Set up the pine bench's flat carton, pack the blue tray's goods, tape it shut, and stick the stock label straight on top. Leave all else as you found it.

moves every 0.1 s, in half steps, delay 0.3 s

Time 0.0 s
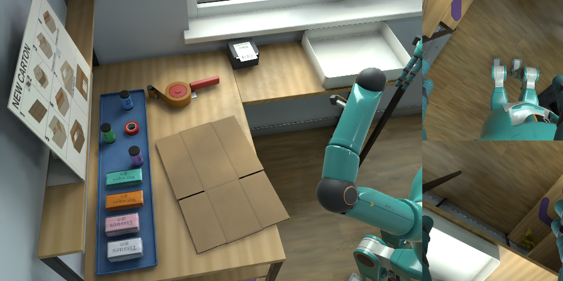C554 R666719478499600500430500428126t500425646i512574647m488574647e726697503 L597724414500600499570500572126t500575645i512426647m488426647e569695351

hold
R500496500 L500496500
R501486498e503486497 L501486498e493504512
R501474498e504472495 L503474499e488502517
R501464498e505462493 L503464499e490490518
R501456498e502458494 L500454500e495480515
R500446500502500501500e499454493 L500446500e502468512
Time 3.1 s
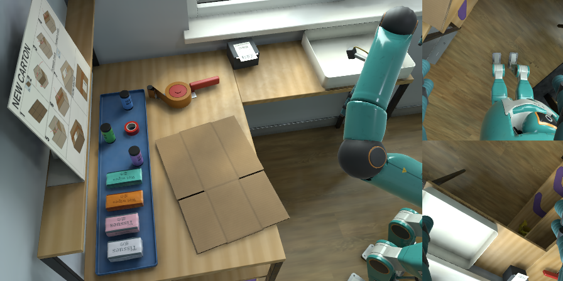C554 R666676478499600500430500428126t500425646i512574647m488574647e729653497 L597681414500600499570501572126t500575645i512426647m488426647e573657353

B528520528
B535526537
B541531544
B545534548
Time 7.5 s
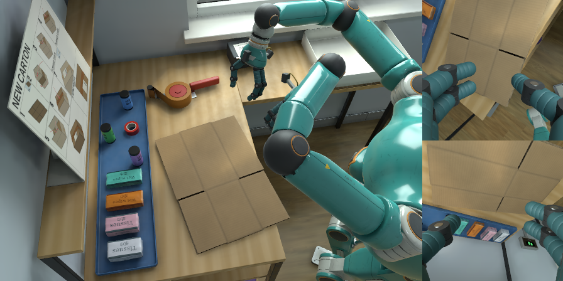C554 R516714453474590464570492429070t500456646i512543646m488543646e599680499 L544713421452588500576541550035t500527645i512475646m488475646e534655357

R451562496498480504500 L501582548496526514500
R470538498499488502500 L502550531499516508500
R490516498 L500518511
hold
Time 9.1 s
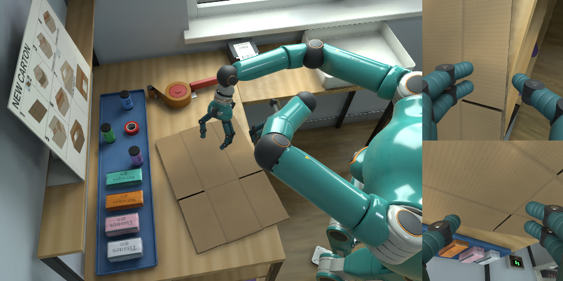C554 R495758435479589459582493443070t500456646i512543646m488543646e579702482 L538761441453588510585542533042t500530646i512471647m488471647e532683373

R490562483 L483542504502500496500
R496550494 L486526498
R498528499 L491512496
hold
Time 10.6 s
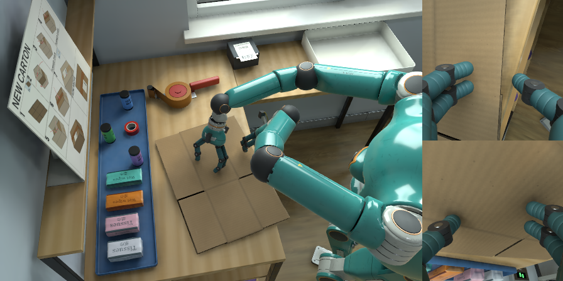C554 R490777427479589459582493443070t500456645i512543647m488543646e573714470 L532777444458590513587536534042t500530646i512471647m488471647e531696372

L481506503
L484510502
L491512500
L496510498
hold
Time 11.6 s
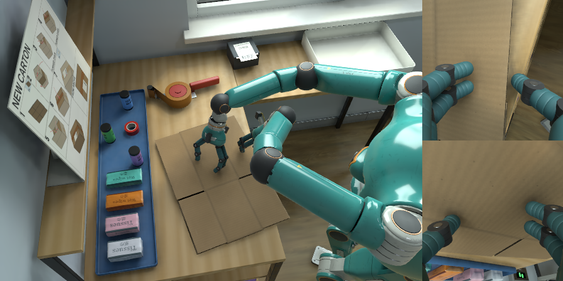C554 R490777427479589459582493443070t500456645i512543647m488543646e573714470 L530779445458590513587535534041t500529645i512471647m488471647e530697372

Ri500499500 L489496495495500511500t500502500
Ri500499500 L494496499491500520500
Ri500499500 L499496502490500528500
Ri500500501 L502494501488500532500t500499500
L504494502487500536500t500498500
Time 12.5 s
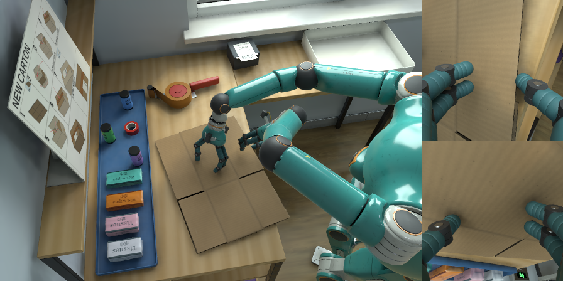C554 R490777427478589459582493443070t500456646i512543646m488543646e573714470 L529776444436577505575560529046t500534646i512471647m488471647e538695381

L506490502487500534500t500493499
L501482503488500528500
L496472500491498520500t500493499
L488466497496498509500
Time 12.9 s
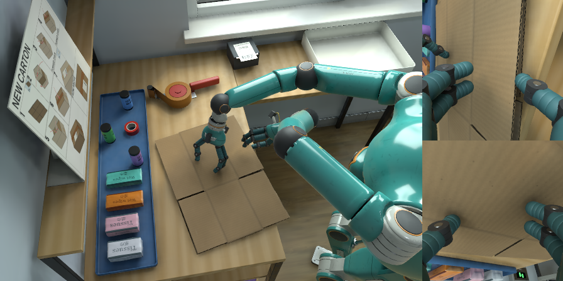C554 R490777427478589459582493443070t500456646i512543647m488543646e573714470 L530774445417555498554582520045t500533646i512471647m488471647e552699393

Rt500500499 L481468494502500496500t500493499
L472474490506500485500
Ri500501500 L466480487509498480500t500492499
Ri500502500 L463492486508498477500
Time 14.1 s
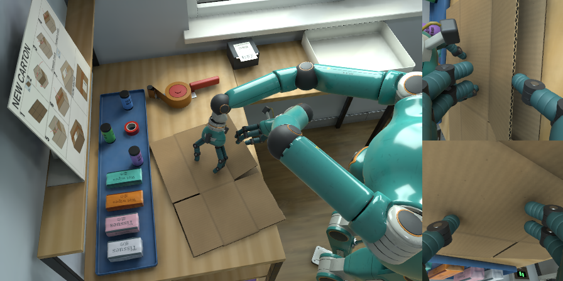C554 R489777426478588459582494443070t500455645i512542647m488543646e573714470 L523766442421562500560576523042t500530645i512471647m488471647e542690385

L480494491506498481500t500499500i500506500m500506500
Ri500504501 L480494491506498481500t500499500i500506500m500506500
Ri500504501 L480496491507500479500t500498499i500506500m500506500
L481498494510500476500t500499499i500506500m500506500
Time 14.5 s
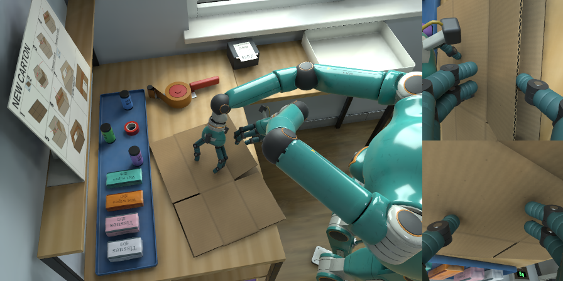C554 R489777426478588459582494443070t500455645i512542646m488543646e573714470 L522765442429570502568568526042t500535646i512477647m488477647e538688381

L483500495510500476500t500500499i500506500m500506500
L491502496505500483500i500506500m500506500
Ri500504501 Lt500502500i500506500m500506500
Li500506500m500506500
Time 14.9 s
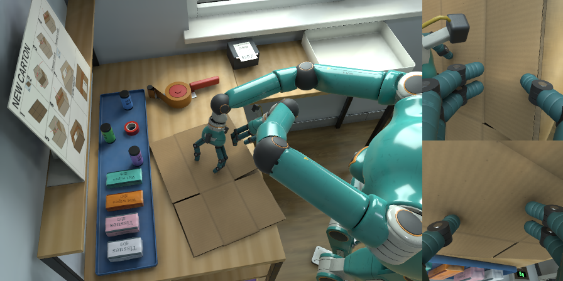C554 R489777426478588459582494443070t500456645i512543646m488543646e573714470 L519764441441580507578555530038t500538646i512484647m488484647e532686373

Li500506500m500506500
Li500506500m500506500
Lt500496500i500503499m500503499
Lt500486498i500508496m500508496
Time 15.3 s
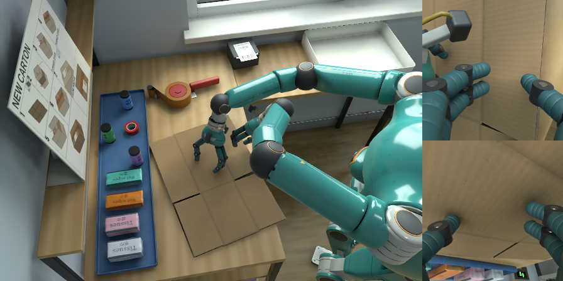C554 R489777426478588459582494443070t500456645i512543647m488543646e573714470 L518764440445583508581550531033t500540645i512490647m488490647e530686370

Lt500495500i500502500m500502500
Lt500495500
Lt500497501
hold
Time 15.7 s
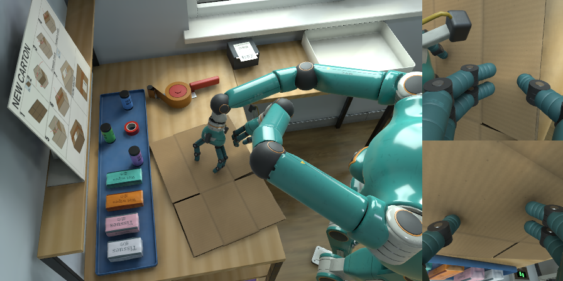C554 R489777426478588459582494443070t500456645i512543647m488543646e573714470 L519764440445583508581550531017t500531645i512498645m488498645e530686370

Ri500505500 Lt500495500
Lt500495500
Lt500495500
Rt500502501 Lt500495500
Lt500495500
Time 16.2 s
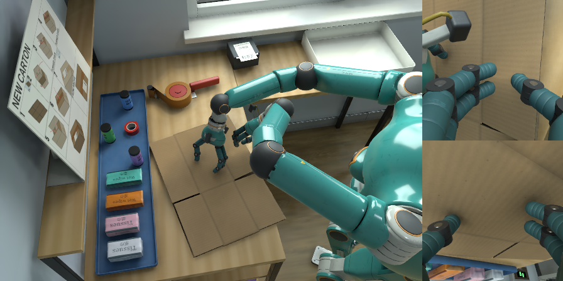C554 R489777426478588459582494443070t500456645i512543647m488543646e573714470 L519764440445583508581550531015t500527646i512496647m488496647e530686370

Lt500495500
Ri500504501 Lt500495500
Lt500495500
Rt500501500 L500504500t500495500
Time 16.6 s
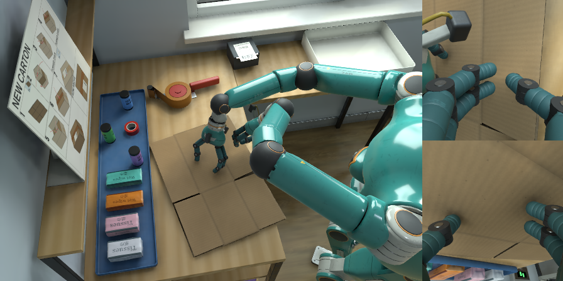C554 R489777427478588459581494442070t500456646i512543646m488543646e573714470 L519764440445583508581550531009t500521646i512496647m488496647e530686370

Lt500495500
Rt500501499 Lt500495500
Lt500495500
Lt500495500
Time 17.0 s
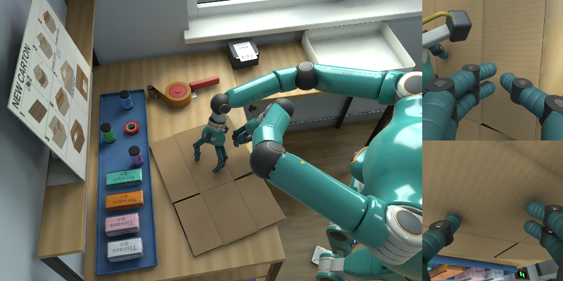C554 R489777427478588459582494442070t500456646i512543647m488543646e573714470 L519765440445583508581550531003t500515646i512496647m488496647e530687370

Lt500495500
Li500501499m500501499
R503494508t500509500i500493500m500491500 L511500505497500507500t500490495i500509496m500509496
R499460522t500512500i500488500m500488500 L529500513493500521500t500482490i500515492m500515492
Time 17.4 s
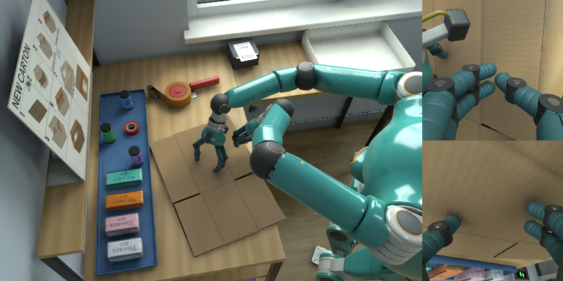C554 R489777426478588459582494443070t500456645i512543647m488543646e573714470 L519765440445583508581550531000t500509646i512496647m488496647e530687370

R493422532t500512500m500488500e502452520 L544496519489500530500t500479487i500517491m500517491
R494408534501500503500t500511500i500488500m500488500e500444520 L548494519488500532500t500486492i500511494m500511494
R502410536505496504500t500505499i500496499m500496499e509448526 L540490513491500525500t500494497i500505498m500505498
R512410542508488508500t500516496i500488497m500488497e517450536 L519482506t500501500i500499500m500499500
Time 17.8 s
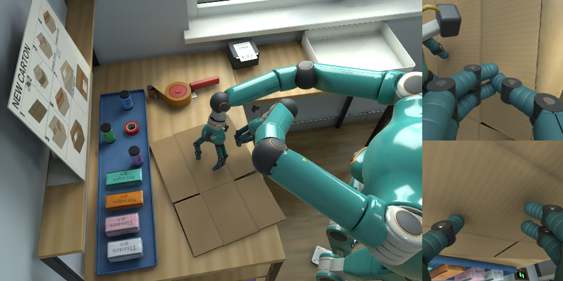C554 R489772430479589459582493443053t500465645i512536647m488535647e573709473 L522764442437578505576559529000t500504644i512499645m488499645e536687378

R523416547511484509500t500501500i500499500m500499500e527452544 L504478502501500498500t500502500i500498500m500498500
R528416551512482512500t500509498i500492499m500493499e532452547 L496472500501500492500
R532416551514480513500t500495502i500500501m500502501 L491470496502500490500
R532420551514480513500i500500501m500501501 L491470496505500489500
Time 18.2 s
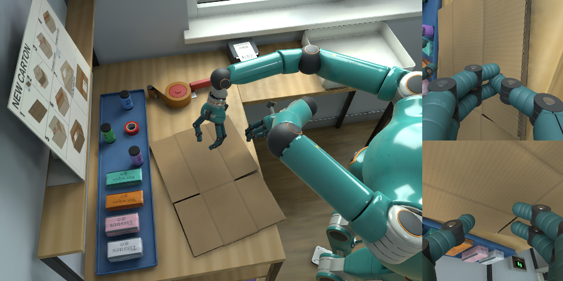C554 R490752438477589462585500447030t500478643i512525645m488524645e577698480 L529761444427568502567570526000t500506644i512498646m488498646e541685383

R531418548514480513500 L489468495506500487500e483470473
R533414545514480513500 L487466494504500486500e482472470
R533412530516480513500 L483462495505500485500
R534410513517480516500 L477458492507500483500
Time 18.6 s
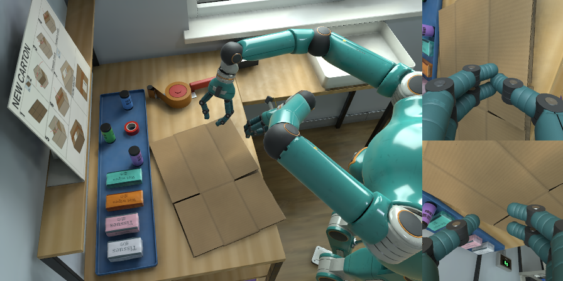C554 R497734450472591468591514460032t500475645i512524646m488524646e586689489 L527754443433574504572564527000t500506644i512497645m488497645e537680378

R533404499518478519500 L472450490508500482500
R533404490518480519500e527446508 L469448486507500479500
R532406486518480519500 L466448487508498477500t500499500i500501500m500501500
R532406486518480519500 L466448487508498477500
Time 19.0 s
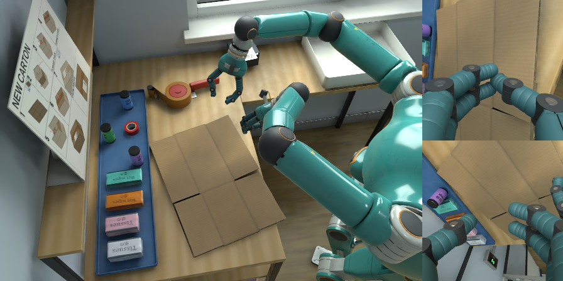C554 R504714455466590475593529477034t500474645i512525647m488525646e593679494 L523746442442581508579554530000t500506644i512497645m488497645e532675369

R530420487518482519500 L463448486508500477500
R527438488519482521500 L453444482510500476500
R518474493519482521500 L444444478512500472500
R509512495516482522500 L435442474512500468500
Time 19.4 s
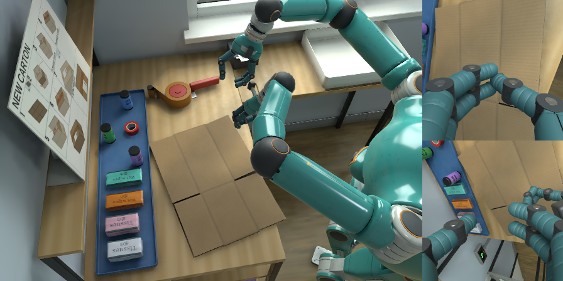C554 R510695453457588481590542494034t500474645i512525647m488525646e598671495 L518736440454588511586540533000t500506644i512498645m488498645e528672361

R503542499515484522500 L427444473513500466500
R499554502513486521500e530524526 L425446472513500466500
R498556484511488520500 L435452474510500472500
R499552456508490517500 L444460478508500477500
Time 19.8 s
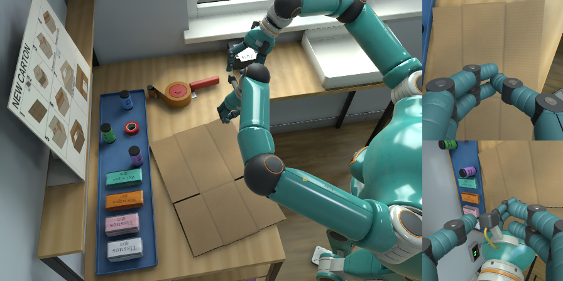C554 R514688451445582486582557512034t500474645i512525647m488524646e603669498 L507723435474595519592519535000t500506644i512498646m488498646e524671349

R497544431506492511500 L464474487506500485500
R494534413 L485490494503500493500
R495526402
R496522400 L500500500
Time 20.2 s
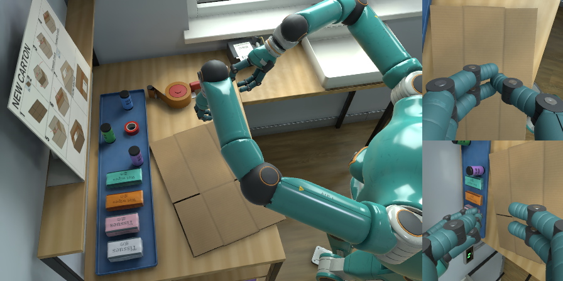C554 R514701445434574488570567526034t500473645i512525647m488525646e604675501 L492711430497596528593493535000t500506644i512498646m488498646e522673347

R497516422e452492460
R499508462
hold
hold
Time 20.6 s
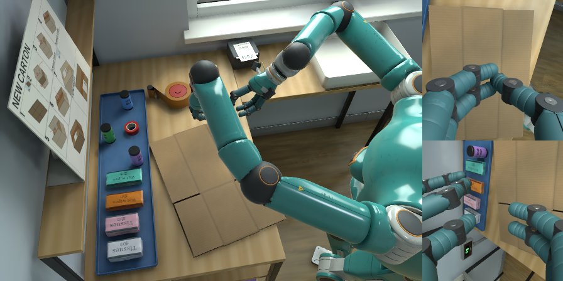C554 R512706424433573487569567527034t500473645i512525647m488525646e592675492 L491711430499596529593491535000t500506644i512498646m488498646e522673347

hold
R514506539494506493500t500492500i500509500m500509500 L494492493499498502500t500502500i500498500m500498500
R529512578490512489500t500483500i500517500m500518500 L490482489498498504500t500511502i500488502m500488502
R537516595486514487500t500484500i500517500m500517500 L491478490498500506500t500520502i500477502m500477502
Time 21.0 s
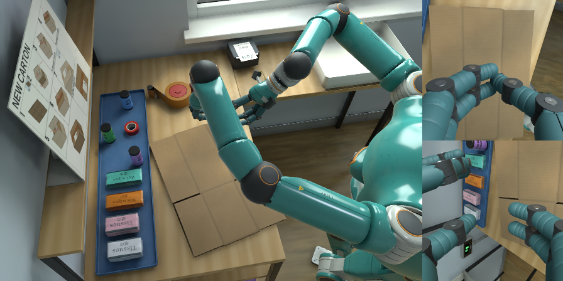C554 R512707422433573487569567527034t500473645i512525647m488525646e591674491 L491711430498596528593491535000t500506644i512498646m488498646e522673347

R534518591485516485500i500511500 L495482491497500507500t500521501i500478501m500478501
R521516581484518482500 L509492489496500509500i500483500m500483500
R509516569483520479500 L526502490495500511500i500491499m500491499
R498516554483520479500 L540512493494500513500
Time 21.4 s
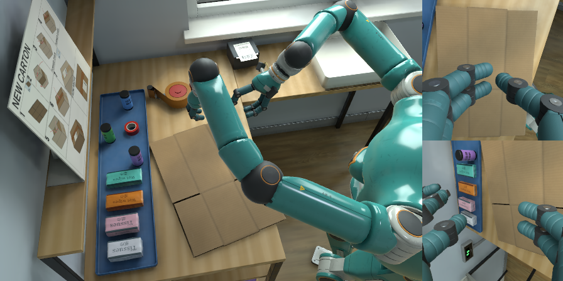C554 R518709435437577487575564517061t500460646i512538647m488538647e601677499 L489708428496596528593494536011t500515646i512488647m488488647e523671346

R489514541483520479500 L550518496494500515500t500501500
R480514531481522479500e487502494 L559524495495500517500
R477514523480522480500 L564528497495500517500
R475512517482520481500 L567530496493500517500
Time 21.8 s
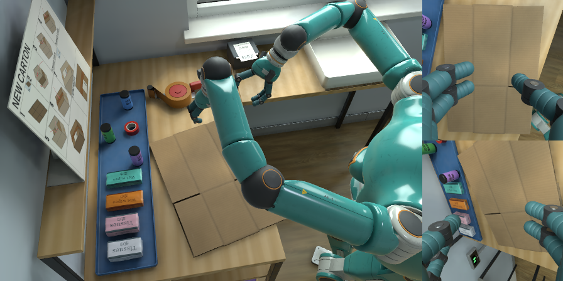C554 R520713451448584484585552496069t500457645i512542647m488543646e609680505 L495708426486596523593505536041t500530645i512472647m488472647e522668340

R474514515483520479500 L568530499493500517500
R474516510483522479500 L569532502493500517500
R472518503482522481500 L568536504493500517500e512484527
R469522495480520480500 L567538507492500518500
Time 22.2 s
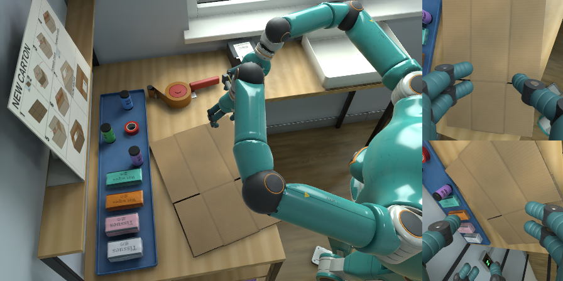C554 R516716456457588480589539477069t500456645i512542647m488543646e605680503 L507714425474595520592517536042t500530645i512471646m488471646e523667339

R469526486480520480500 L567538512492500518500
R468530477482522481500 L566540514491500520500
R465532470482522481500 L567544516491498520500
R465534465482520481500e457514464 L566544518491498520500
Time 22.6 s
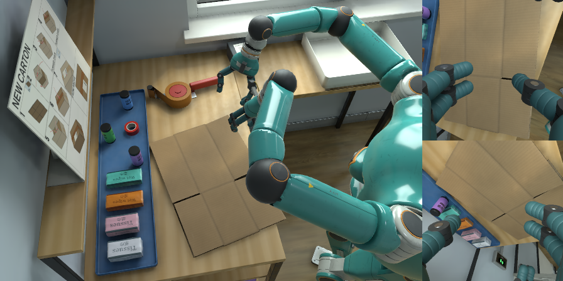C554 R509721456468591472589517457069t500456645i512542647m488543646e595684497 L524722425460590514588534534042t500530645i512471646m488471646e526663347

R467534466484518482500 L563542516491500520500
R479520478490512489500 L539526510494500513500
L514510504
L500500500
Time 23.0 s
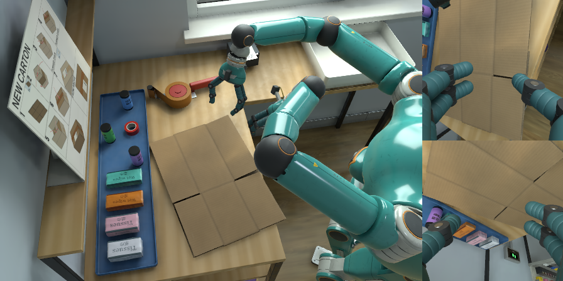C554 R503727450476590464583500444069t500456645i512542647m488543646e588687492 L536730428447585508582548533042t500530645i512471646m488471646e531663360

hold
hold
hold
hold
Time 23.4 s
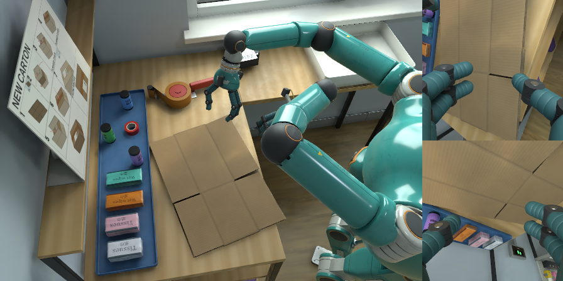C554 R501730447479590461580493440069t500456645i512542647m488543646e585688488 L541734429442582506579553532042t500530645i512471646m488471646e534664366

L500498500
hold
hold
hold
R488536477 L492534509502500496500
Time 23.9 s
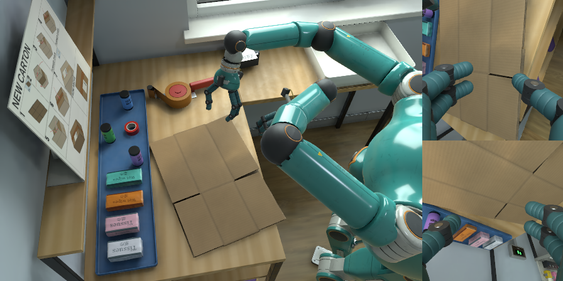C554 R501730447478590461580493440069t500456645i512542647m488543646e585688489 L541734429443582506579553532042t500530645i512471646m488471646e534664366

R477570457 L483568519503500493500
R470588448 L479584524505500489500
R470580450e471536466 L479578524507500490500
R472582449e472536464 L481578522504500491500
R474578449e472540459 L480578520504502491500
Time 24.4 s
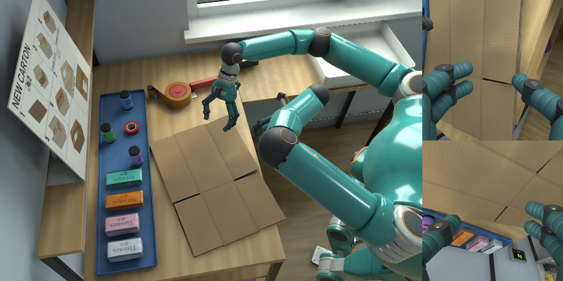C554 R497742440479590461580493440069t500456645i512543647m488543646e581695484 L538745433447584508581548533042t500530645i512471646m488471646e532672368

R474582449e472544453 L480580522505502489500
R471580450e475542448 L480576522507500490500
R477578457e478542451 L482570516506500492500
R482572466e484540456 L482558512
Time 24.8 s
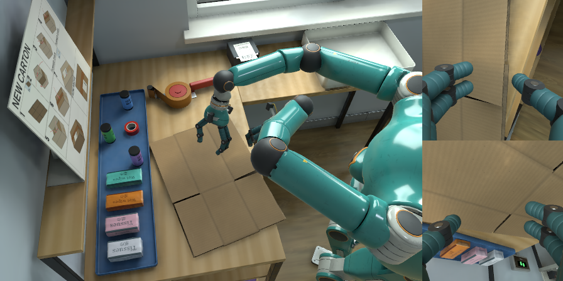C554 R491759429479590461580493440069t500456645i512543647m488543646e574703475 L533762438453588510585541534042t500530645i512471646m488471646e530684369

R489562480e494534469 L481542503502500496500
R497552492e499528482 L484528497501500498500
R500528500e502514494 L489512495
R502514501
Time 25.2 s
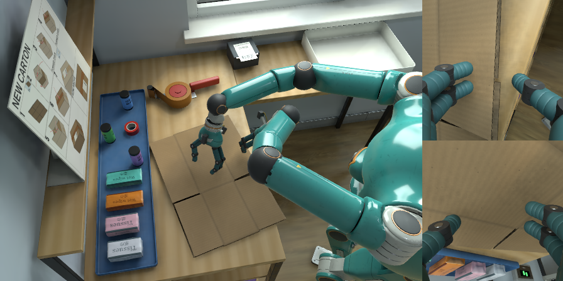C554 R487774421479590461580493440069t500456645i512543647m488543646e570710467 L530775441457589512586537535042t500530645i512471646m488471646e529692370

hold
Rt500498500
hold
Rt500498501
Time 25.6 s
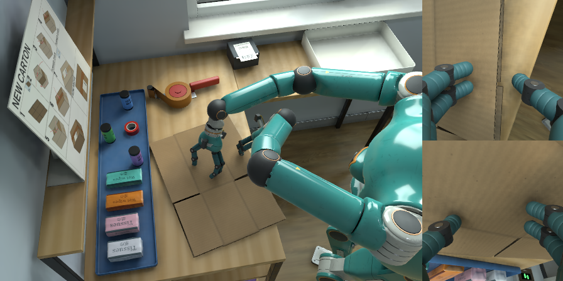C554 R487777421478589461580494440069t500457645i512543646m488543646e570713464 L528777440457590513586536535042t500530645i512471646m488471646e528694369

Rt500498501
L497500501
Rt500497501
L497500501
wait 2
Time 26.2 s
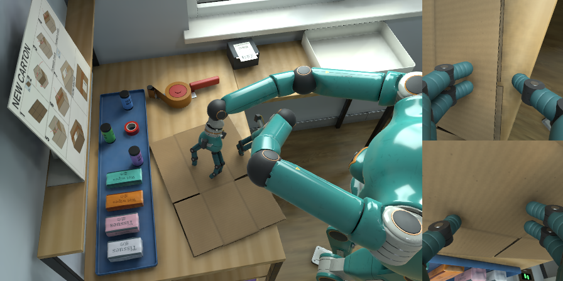C554 R487777421478590461580494440069t500457645i512543646m488543646e570713464 L528777440457590513586536535042t500530645i512471646m488471646e528694369

L488502502
L478504499
Rt500497500i500500501 L483504499
Rt500496500
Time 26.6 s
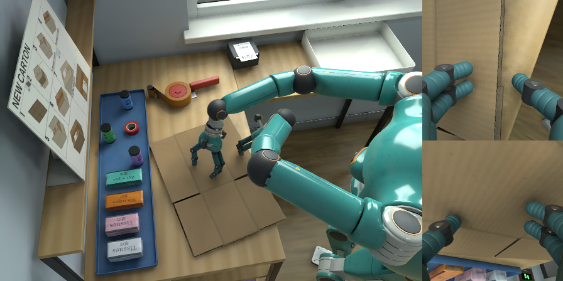C554 R487777421478590461579494440069t500457646i512543646m488543646e570713464 L528777440457590513586536535042t500530645i512471646m488471646e528694369

hold
hold
hold
Rt500496500 L490500498
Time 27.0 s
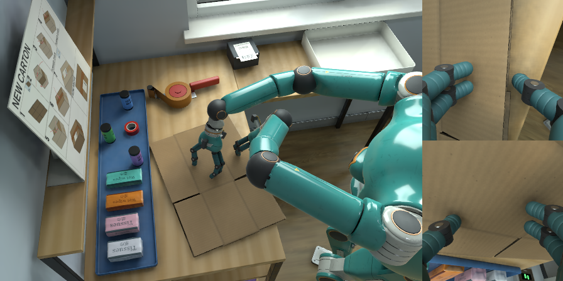C554 R487777421478590461580494440069t500457646i512543646m488543646e570713464 L525777440457590513586536535042t500530645i512471646m488471646e528695368

L485500495499500502500
L488500497495500511500
L496496500490500522500
L504494502487500529500
L506496502488500532500
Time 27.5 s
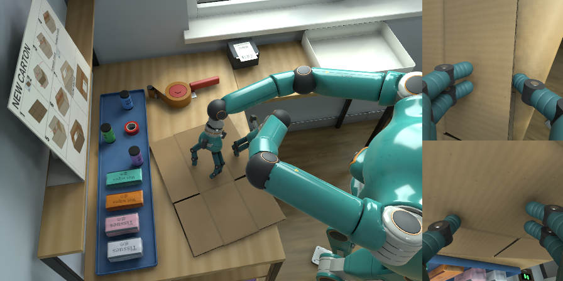C554 R487777421478590461580494440069t500456645i512543647m488543646e570713464 L524777439456589512586538535042t500530645i512471646m488471646e527695367

Rt500495500 L507494505487500534500
Ri500501501 L507494505486500533500
L507494505486500533500
L507494503487500534500
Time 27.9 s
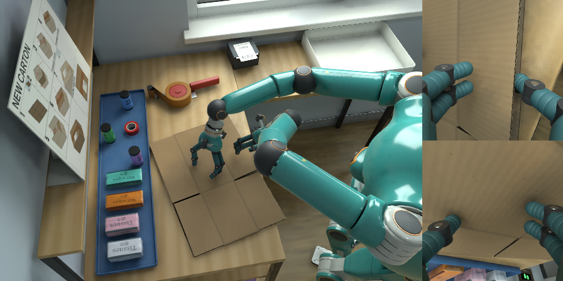C554 R487777421478590461580494440069t500456645i512543647m488543646e570713464 L524776440437578505575558531042t500530645i512471646m488471646e533694375

L507494503487500534500
L507490503486500531500
L504484502489500526500
L499476502492500518500
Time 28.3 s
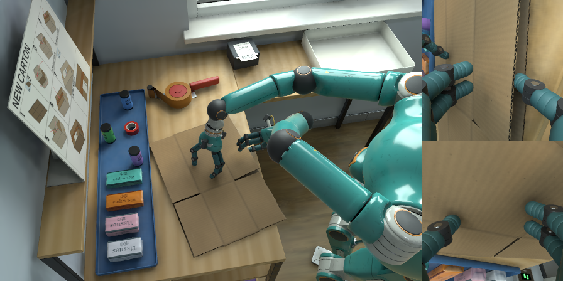C554 R487777421478590461580494440069t500456645i512542647m488543646e570713464 L525774440418557497555580522043t500530646i512471646m488471646e545697388

L492470499498500506500
Ri500502500 L487470494502500494500
L479476493506498485500t500496499
L474484491509498480500t500495499
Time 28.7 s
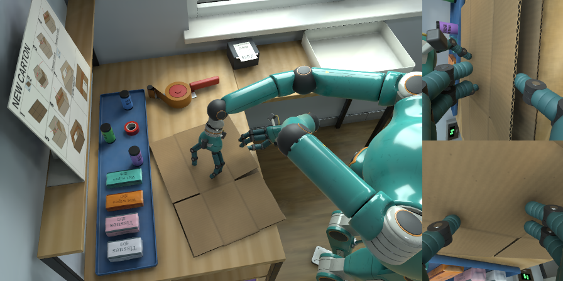C554 R487777421478590461580494440069t500456645i512542647m488543646e570713464 L526769440411545494544588517045t500533646i512471646m488471646e550696392

Rt500496501 L468492488510500478500t500494499
L468500488509500480500t500493499
L477504492506500487500t500492499
Lt500491499
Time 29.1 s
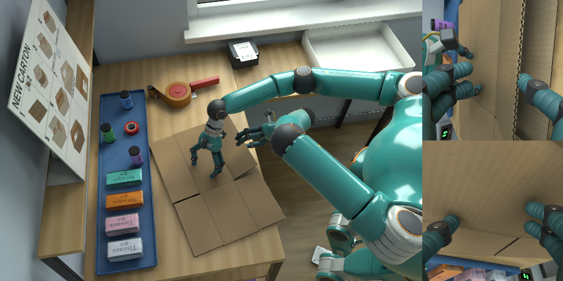C554 R487777421478589461580494440070t500455645i512542646m488543646e570713464 L522765439417555496553582522046t500534646i512471646m488471646e544691387

Ri500503501 Lt500490498
Rt500497500
L493500497t500490498
hold
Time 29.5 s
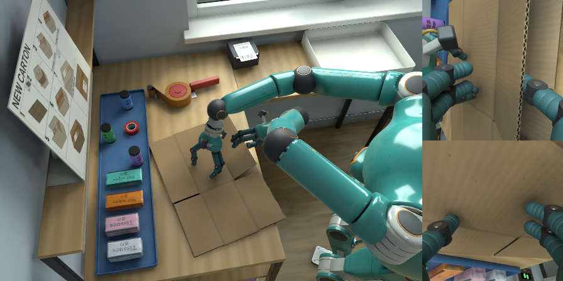C554 R487777421478589461580494440070t500455646i512542646m488543646e570713464 L520766438421562499560576524045t500533646i512471646m488471646e539689382

Rt500497500i500503501
Lt500491498
hold
Rt500498500i500504501 L490500498500498496500t500498500i500505500m500505500
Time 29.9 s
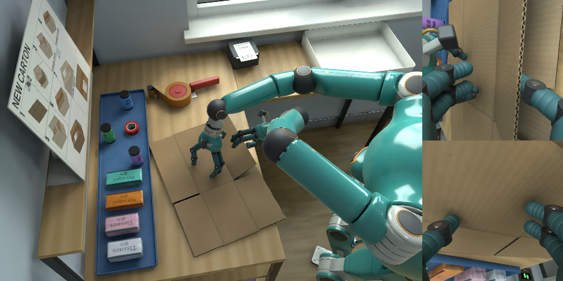C554 R486777421478589461580494440070t500455646i512542646m488543646e570713464 L519766438421562499560576524043t500531645i512471646m488471646e539689382

L486496496503498488500t500500501
L483494493507500483500
L482494492508500482500t500499499i500505500m500505500
L481494494508500482500t500498499i500504500m500504500
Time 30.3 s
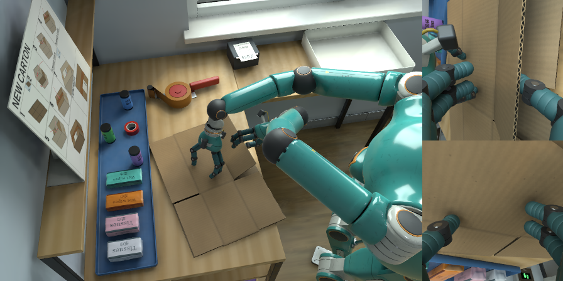C554 R486777421478589461580493440070t500455646i512543647m488543646e570713464 L519765438424565499563574525042t500533646i512474646m488474646e537688380

L483494495508500482500t500498499i500505500m500505500
L483496493507500479500t500499499i500505500m500505500
L483500493509498474500t500499499i500504500m500504500
L487500494510498478500t500499499i500505500m500505500
